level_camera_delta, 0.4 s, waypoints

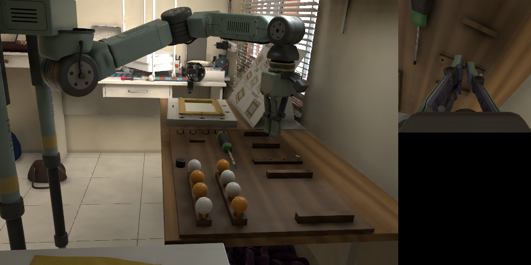R 211 274 842, 1 100 -1, 88 -1 48, 7. Base. Camera 366, 2 33 94, 100 -5 0

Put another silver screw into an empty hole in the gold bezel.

R449500547500429501494 B499500500
